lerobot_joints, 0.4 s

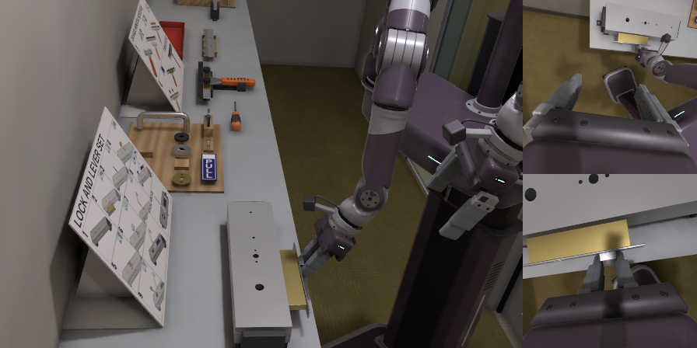R joints -46 32 78 57 94 -27 154, 380 0 47, 45 -19 -87, -41 -91 -1, 24. L joints 28 1 6 129 30 44 99, 345 255 380, 22 -28 -93, -52 -84 13, 94. Torso joints 875. Base. Camera 971 681 879, -46 -69 -56, -86 50 8
{"right_j1.pos": -46.5, "right_j2.pos": 31.6, "right_j3.pos": 78.1, "right_j4.pos": 57.0, "right_j5.pos": 94.3, "right_j6.pos": -27.4, "right_j7.pos": 153.5, "right_grip.pos": 25, "left_j1.pos": 28.5, "left_j2.pos": 0.6, "left_j3.pos": 6.0, "left_j4.pos": 129.4, "left_j5.pos": 30.0, "left_j6.pos": 44.4, "left_j7.pos": 99.1, "left_grip.pos": 100, "t1.pos": 875.1, "forward.pos": 0.0, "left.pos": 0.0, "turn_left.pos": 0.0}

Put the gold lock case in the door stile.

{"right_j1.pos": -41.1, "right_j2.pos": 33.0, "right_j3.pos": 76.8, "right_j4.pos": 55.1, "right_j5.pos": 91.4, "right_j6.pos": -26.7, "right_j7.pos": 151.0, "right_grip.pos": 0, "left_j1.pos": 28.4, "left_j2.pos": 0.6, "left_j3.pos": 6.0, "left_j4.pos": 129.5, "left_j5.pos": 30.0, "left_j6.pos": 44.4, "left_j7.pos": 99.2, "left_grip.pos": 100, "t1.pos": 875.3, "forward.pos": 0.0, "left.pos": 0.0, "turn_left.pos": 0.0}
